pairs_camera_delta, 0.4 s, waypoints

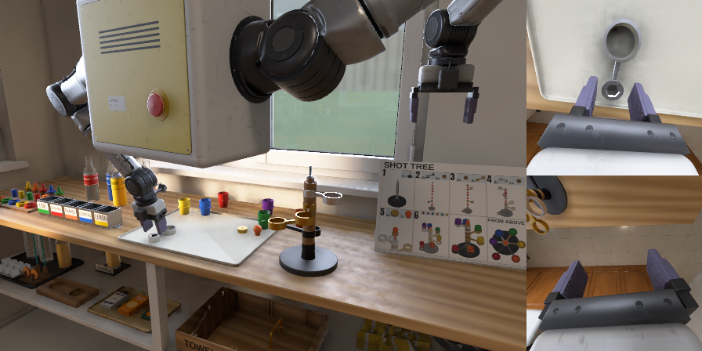R 374 -124 746, 1 97 23, 96 6 -27, 94. L -362 174 1182, 11 89 45, 91 10 -41, 50. Base. Camera 1294, 0 -97 -23

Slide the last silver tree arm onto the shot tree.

R: position x=+0 y=+0 z=+0 | L: position x=+1 y=+18 z=+5 | base forward=+0 left=+0 turn_left=+0.0
